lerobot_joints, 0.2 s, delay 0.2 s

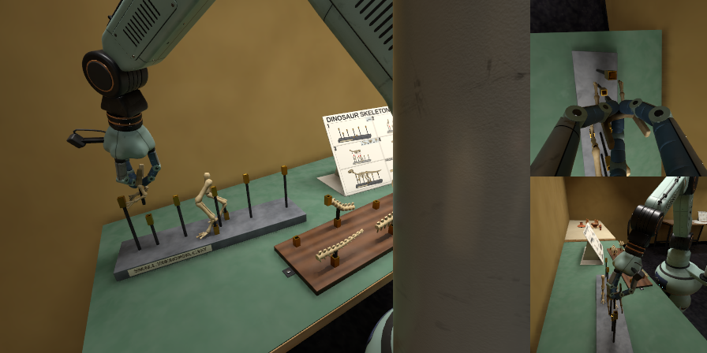R joints -36 25 88 -16 41 82, 520 336 205, 36 12 -92, 76 -61 22, 6, tips 0 -9 145, 8 5 145, -14 7 146. Torso joints 284. Base. Camera -91 310 408, 82 -43 -39, -50 -86 -9
{"j1.pos": -35.7, "j2.pos": 24.6, "j3.pos": 87.6, "j4.pos": -16.4, "j5.pos": 41.3, "j6.pos": 81.6, "grip.pos": 5, "thumb_x.pos": 0.0, "thumb_y.pos": -8.5, "thumb_z.pos": 145.2, "index_x.pos": 7.7, "index_y.pos": 4.7, "index_z.pos": 145.4, "middle_x.pos": -14.4, "middle_y.pos": 7.0, "middle_z.pos": 146.3, "t1.pos": 283.8, "forward.pos": 0.0, "left.pos": 0.0, "turn_left.pos": 0.0}

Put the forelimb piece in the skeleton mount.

{"j1.pos": -35.7, "j2.pos": 26.3, "j3.pos": 89.0, "j4.pos": -17.4, "j5.pos": 37.9, "j6.pos": 82.9, "grip.pos": 0, "thumb_x.pos": -1.0, "thumb_y.pos": -5.4, "thumb_z.pos": 143.5, "index_x.pos": 3.2, "index_y.pos": 6.0, "index_z.pos": 143.8, "middle_x.pos": -5.5, "middle_y.pos": 1.2, "middle_z.pos": 141.8, "t1.pos": 283.8, "forward.pos": 0.0, "left.pos": -0.1, "turn_left.pos": 0.0}
